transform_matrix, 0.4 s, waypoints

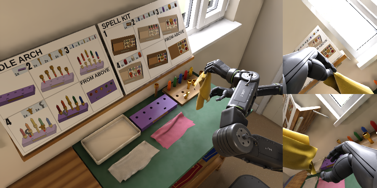R 519 41 173, 0 100 -4, 100 0 0, 35, tips 13 15 104, 18 63 105, 3 63 105, -11 64 102, -23 65 92. L 537 136 402, 67 0 -74, -74 1 -67, 0, tips 9 -39 103, 18 -38 104, 1 -44 107, -11 -39 102, -24 -40 91. Base. Camera 120 905 1091, 53 -45 -72, -65 -76 0
right matrix: -0.002 1.000 0.005 0.519 0.042 -0.005 0.999 0.041 0.999 0.002 -0.042 0.173; gripper: 0.035; thumb: 0.013 0.015 0.104; index: 0.018 0.063 0.105; middle: 0.003 0.063 0.105; ring: -0.011 0.064 0.102; little: -0.023 0.065 0.092
left matrix: -0.007 -0.745 0.667 0.537 -1.000 0.007 -0.003 0.136 -0.002 -0.667 -0.745 0.402; gripper: 0.000; thumb: 0.009 -0.039 0.103; index: 0.018 -0.038 0.104; middle: 0.001 -0.044 0.107; ring: -0.011 -0.039 0.102; little: -0.024 -0.040 0.091
base: 0.000 0.000 0.000

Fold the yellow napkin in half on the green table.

right matrix: -0.002 1.000 0.006 0.515 0.038 -0.006 0.999 0.050 0.999 0.002 -0.038 0.169; thumb: 0.012 0.015 0.104; index: 0.018 0.064 0.105; middle: 0.003 0.064 0.105
left matrix: -0.007 -0.753 0.658 0.537 -1.000 0.005 -0.005 0.135 0.000 -0.658 -0.753 0.403; thumb: 0.019 -0.074 0.076; index: 0.014 -0.017 0.090; middle: 0.004 -0.027 0.097
base: 0.000 0.001 0.000
